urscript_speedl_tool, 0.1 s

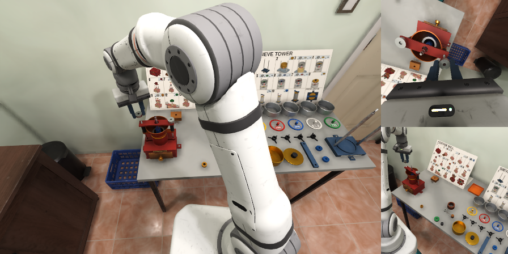R -200 483 462, 0 100 0, -88 0 -47, 25. Base. Camera 731, 0 78 63, 100 0 0

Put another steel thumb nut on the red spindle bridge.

speedl(in_tool([0.000, 0.000, 0.000, 0.00, 0.00, 0.00]), a=5)
rq_move(218)
set_base([0.000, 0.000, 0.00])
